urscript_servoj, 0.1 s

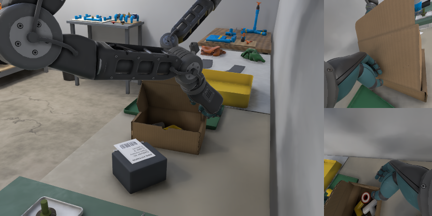R joints -2 35 -70 114 18 -41 69, 133 65 986, -52 53 -67, 85 34 -39, 39, tips 15 20 124, 24 74 126, 7 73 125, -10 40 66. L joints -26 59 -86 106 -86 -53 121, -42 192 920, 4 -13 -99, -90 43 -10, 14, tips 15 -32 124, 24 -61 126, 6 -61 125, -10 -41 66. Torso joints 648. Base. Camera 492 -667 1330, -52 75 -40, 81 58 4
servoj([-0.0428, 0.6096, -1.2296, 1.9902, 0.3061, -0.7169, 1.1991]) # right
rq_move(153) # right
set_thumb([0.015, 0.020, 0.124]) # right
set_index([0.024, 0.074, 0.126]) # right
set_middle([0.007, 0.073, 0.125]) # right
set_ring([-0.010, 0.040, 0.066]) # right
servoj([-0.4510, 1.0317, -1.5095, 1.8485, -1.4961, -0.9319, 2.1037]) # left
rq_move(217) # left
set_thumb([0.015, -0.032, 0.124]) # left
set_index([0.024, -0.061, 0.126]) # left
set_middle([0.006, -0.061, 0.125]) # left
set_ring([-0.010, -0.041, 0.066]) # left
set_torso([0.648])
set_base([0.000, 0.000, 0.0000])

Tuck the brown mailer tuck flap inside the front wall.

servoj([-0.0600, 0.6106, -1.1830, 2.0391, 0.3612, -0.8618, 1.2917]) # right
rq_move(152) # right
set_index([0.023, 0.074, 0.125]) # right
servoj([-0.4506, 1.0299, -1.5089, 1.8477, -1.4943, -0.9313, 2.1019]) # left
rq_move(214) # left
set_thumb([0.015, -0.033, 0.124]) # left
set_index([0.024, -0.063, 0.126]) # left
